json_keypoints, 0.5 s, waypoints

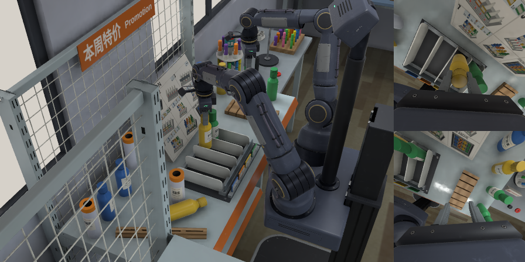R 426 -342 272, 0 0 -100, 51 -86 0, 45. L 485 -36 184, -1 0 -100, 50 -86 0, 33. Base. Camera -113 1234 1278, 35 -69 -64, -90 -43 -2
{"right": {"points": [425.7, -341.9, 392.3, 408.8, -313.6, 272.4, 442.2, -369.6, 272.2]}, "left": {"points": [486.5, -35.9, 304.3, 498.7, -59.1, 184.2, 472.0, -13.1, 184.4]}, "base": [0.0, 0.0, 0.000]}

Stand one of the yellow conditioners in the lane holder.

{"right": {"points": [425.4, -341.8, 392.5, 408.5, -313.5, 272.6, 441.9, -369.5, 272.4]}, "left": {"points": [485.6, -37.3, 269.5, 501.4, -64.9, 149.3, 468.7, -8.5, 149.7]}, "base": [0.0, 0.1, 0.000]}
